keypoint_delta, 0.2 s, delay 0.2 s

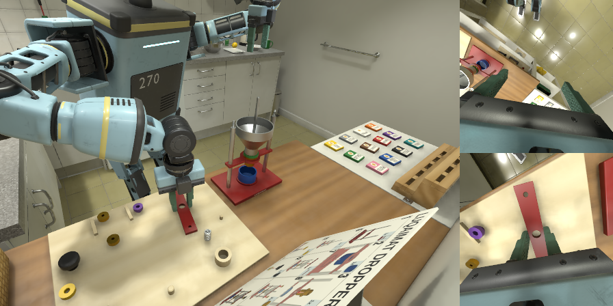R -97 463 434, 0 100 0, 91 0 42, 30. L 106 139 889, 0 100 0, 49 0 87, 110. Base. Camera 488, 4 56 83, 100 -6 0

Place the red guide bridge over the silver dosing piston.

R502443507506500510494500490 L500500500 B500500500
